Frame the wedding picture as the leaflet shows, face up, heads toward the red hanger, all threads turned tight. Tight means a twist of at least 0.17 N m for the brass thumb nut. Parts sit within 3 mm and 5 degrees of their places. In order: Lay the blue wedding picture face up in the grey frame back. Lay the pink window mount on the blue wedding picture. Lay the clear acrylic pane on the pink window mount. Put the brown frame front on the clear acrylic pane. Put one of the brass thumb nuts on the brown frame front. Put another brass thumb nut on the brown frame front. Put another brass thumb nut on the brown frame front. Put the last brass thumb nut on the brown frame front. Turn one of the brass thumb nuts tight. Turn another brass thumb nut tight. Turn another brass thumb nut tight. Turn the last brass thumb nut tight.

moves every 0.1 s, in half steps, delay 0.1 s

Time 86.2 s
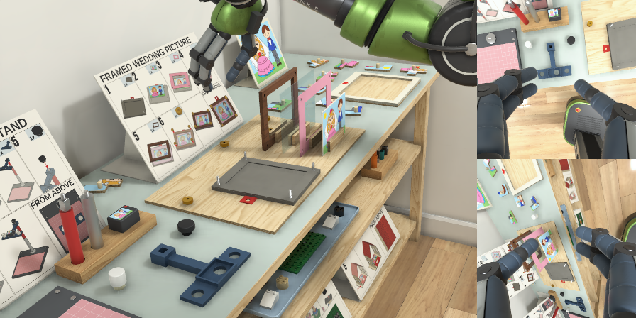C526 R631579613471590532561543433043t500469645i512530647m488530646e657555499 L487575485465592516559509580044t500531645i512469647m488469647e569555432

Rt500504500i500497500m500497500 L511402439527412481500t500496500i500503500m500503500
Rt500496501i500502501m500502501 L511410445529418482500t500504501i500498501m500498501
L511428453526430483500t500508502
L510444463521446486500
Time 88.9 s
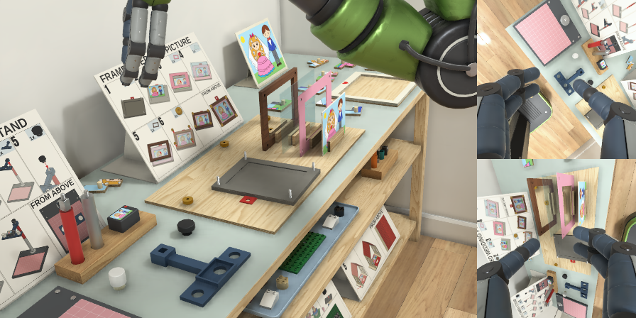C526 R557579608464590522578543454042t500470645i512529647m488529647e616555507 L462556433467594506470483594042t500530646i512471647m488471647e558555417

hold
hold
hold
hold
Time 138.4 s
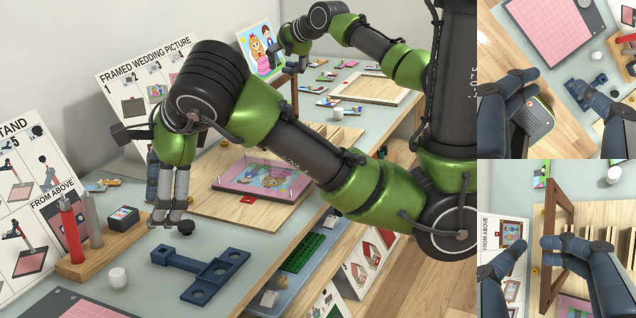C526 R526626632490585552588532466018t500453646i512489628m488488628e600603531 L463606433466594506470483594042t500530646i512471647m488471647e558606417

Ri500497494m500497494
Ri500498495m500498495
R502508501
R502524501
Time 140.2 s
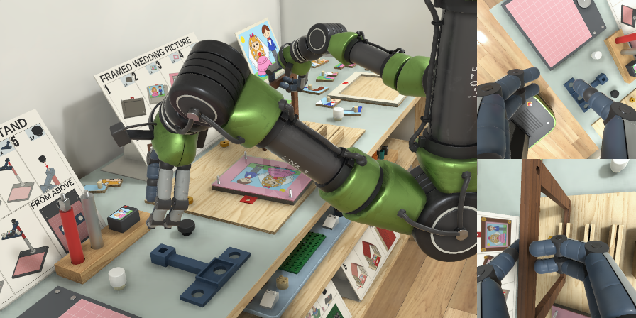C526 R525639633490585551588532465011t500454646i512482618m488482618e600603531 L463606433466594506470483594042t500530646i512471647m488471647e558606417

Rt500519500
Rt500524495
Rt500525493m500499498
Rt500525493i500497497m500497497
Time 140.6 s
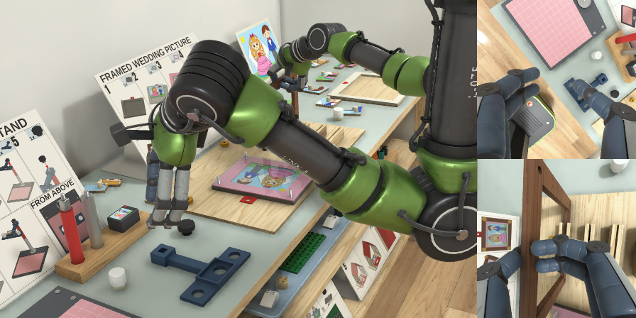C526 R525639633490585552588532465000t500468645i512485618m488485618e600603531 L463606433466594506470483594042t500530646i512471647m488471647e558606417

Rt500524492i500495496m500495496
Rt500524492i500492496m500492495
Ri500492497m500492496
Ri500492498m500492497
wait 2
R502476501
R502450501
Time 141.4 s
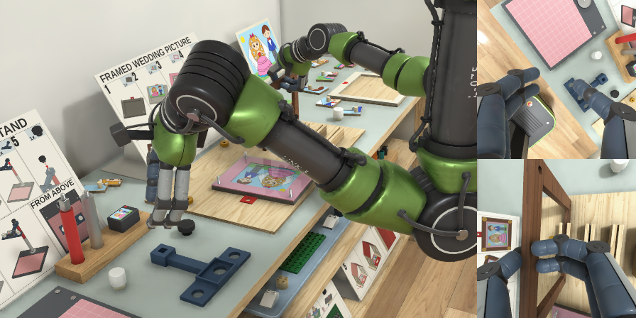C526 R525639633490585552588532465000t500468645i512484618m488484618e600603531 L463606433466594506470483594042t500530646i512471647m488471647e558606417

R500424500
R499416496499498497500
R492430480494490487500
R481448462488480473500
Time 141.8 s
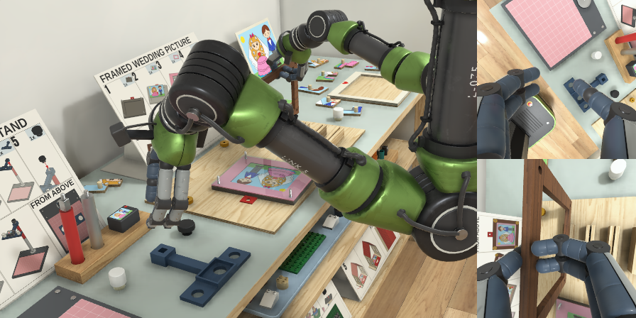C526 R525628632490585551589531466000t500468645i512484618m488484618e599603532 L463606433466594506470483594042t500530646i512471647m488471647e558606417

R469472440484470459500
R460490422481462448500
R457502411480456443500
R457510404481452441500
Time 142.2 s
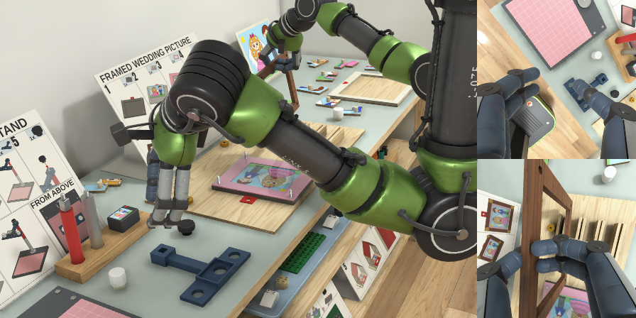C526 R520624623502590543598507480000t500468645i512484618m488484618e591600536 L463606433466594506470483594042t500530646i512471647m488471647e558606417

R460514401485450441500
R461520399489448442500
R463524400495448444500
R463532400499448443500
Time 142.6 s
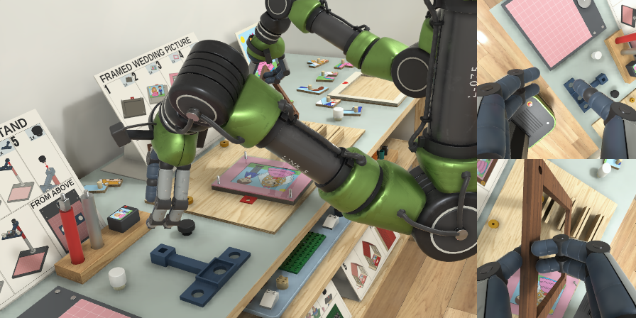C526 R513627607522589539596473509000t500468645i512484618m488484618e583597536 L463606433466594506470483594042t500530646i512471647m488471647e558606417

R464534402505446445500
R466538405509446446500
R469540408515446448500
R471542409518444449500
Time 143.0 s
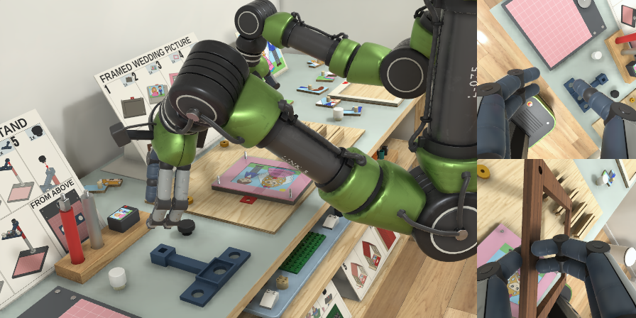C526 R508632593534580549579447532000t500468645i512484618m488484618e578596532 L463606433466594506470483594042t500530646i512471647m488471647e558606417

R473544407520444452500
R473546409523442455500
R474550410526442458500
R476556412529440461500
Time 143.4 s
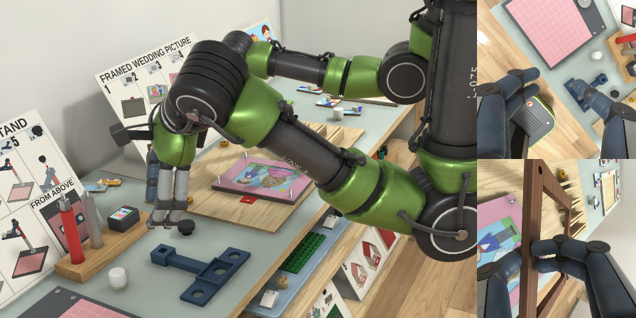C526 R502640576535561571543422546000t500468645i512484618m488484618e574596522 L463606433466594506470483594042t500530646i512471647m488471647e558606417

R479560415529440467500
R481562420528442473500
R485556434523450482500
R491546451519460487500
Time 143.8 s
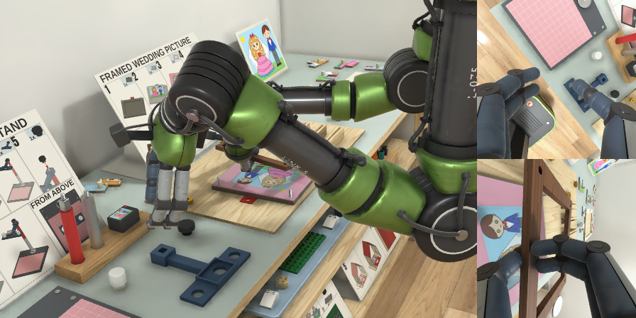C526 R498649563518542589512409541000t500468645i512484618m488484618e576598514 L463607433466594506470483594042t500530646i512471647m488471647e558606417

R495528471
R500516487505488497500
R501504496
hold
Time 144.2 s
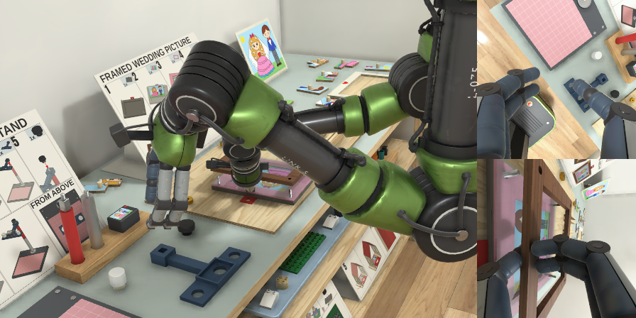C526 R496654558507536593502407536000t500468645i512484618m488484618e577599512 L463607433466594506470483594042t500530646i512471647m488471647e558606417

hold
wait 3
R503498503
hold
hold
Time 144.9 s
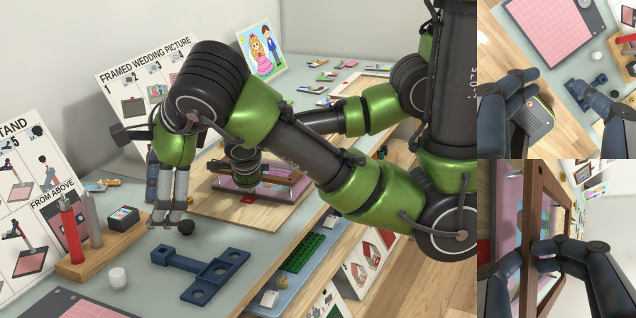C526 R496654558506536593502407536000t500468645i512484618m488484618e578599512 L463607433466594506470483594042t500530646i512471647m488471647e558606417

hold
hold
R501504498497500501500
R501508498495498503500
R500510500492498504500
